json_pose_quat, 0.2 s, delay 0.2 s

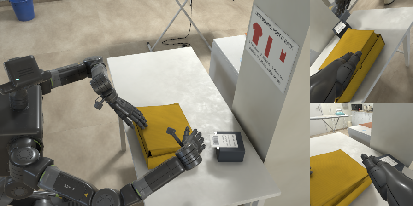R 630 -215 160, -28 52 -81, 85 53 4, 29, tips 55 104 75, 27 143 97, 4 153 102, -17 144 98, -40 123 85. L 437 9 117, -13 5 -99, -91 40 14, 29, tips 56 -104 75, 27 -143 97, 4 -153 102, -18 -145 98, -40 -123 86. Base. Camera 311 -1066 1187, 19 73 -66, 97 -25 0
{"right": {"position": [0.630, -0.215, 0.160], "rotation": [0.262, -0.456, -0.834, -0.167], "gripper": 0.029, "thumb": [0.055, 0.104, 0.075], "index": [0.027, 0.143, 0.097], "middle": [0.004, 0.153, 0.102], "ring": [-0.017, 0.144, 0.098], "little": [-0.040, 0.123, 0.085]}, "left": {"position": [0.437, 0.009, 0.117], "rotation": [0.040, 0.545, -0.836, -0.057], "gripper": 0.029, "thumb": [0.056, -0.104, 0.075], "index": [0.027, -0.143, 0.097], "middle": [0.004, -0.153, 0.102], "ring": [-0.018, -0.145, 0.098], "little": [-0.040, -0.123, 0.086]}, "base": [0.000, 0.000, 0.000]}

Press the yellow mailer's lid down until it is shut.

{"right": {"thumb": [0.056, 0.104, 0.075], "index": [0.026, 0.144, 0.097], "ring": [-0.017, 0.145, 0.098]}, "left": {"position": [0.436, 0.009, 0.102], "gripper": 0.030, "middle": [0.005, -0.153, 0.102], "ring": [-0.018, -0.144, 0.098], "little": [-0.040, -0.122, 0.086]}}
